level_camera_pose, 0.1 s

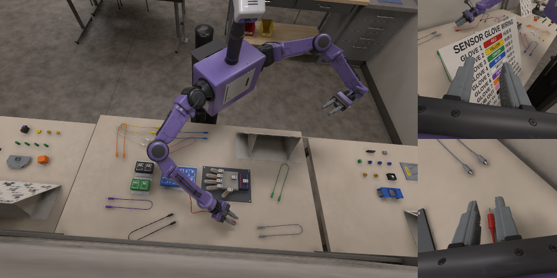R 197 1100 109, 76 53 -39, -45 0 -89, 24. L 697 838 645, -84 24 -49, -51 0 86, 38. Base. Camera 1960, 5 88 47, 100 -6 0
R549775277576553461455500411024 L674709411416524451449500586038 B500500500

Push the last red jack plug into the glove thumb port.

R549783278575553462455500411024 L674710411
